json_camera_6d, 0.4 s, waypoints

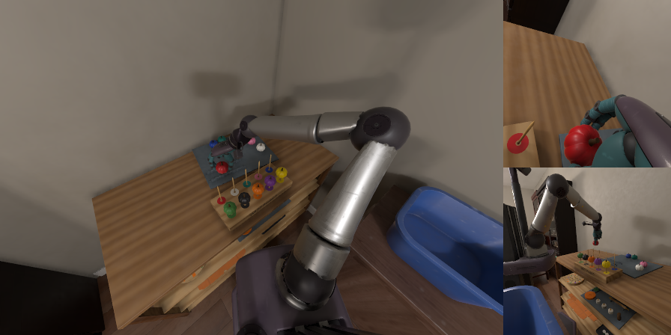R -126 -4 718, -4 66 75, -99 -11 4, 48, tips 16 15 124, 24 79 125, 6 78 125, -10 43 56, -22 42 51. Base. Head -8 50. Camera 759, 0 -64 -77
{"arm": {"position": [-0.126, -0.004, 0.718], "rotation": [-0.109, 0.743, -0.660, -0.993, -0.109, 0.041], "gripper": 0.048, "thumb": [0.016, 0.015, 0.124], "index": [0.024, 0.079, 0.125], "middle": [0.006, 0.078, 0.125], "ring": [-0.010, 0.043, 0.056], "little": [-0.022, 0.042, 0.051]}, "base": [0.000, 0.000, 0.000], "head": [-0.142, 0.876]}

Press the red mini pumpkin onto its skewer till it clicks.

{"arm": {"position": [-0.144, 0.054, 0.674], "rotation": [0.091, 0.767, -0.635, -0.996, 0.069, -0.060], "gripper": 0.034, "thumb": [0.016, 0.032, 0.121], "index": [0.023, 0.069, 0.124], "middle": [0.006, 0.068, 0.123], "ring": [-0.011, 0.042, 0.056], "little": [-0.022, 0.042, 0.051]}, "base": [0.000, 0.000, 0.000], "head": [-0.142, 0.876]}
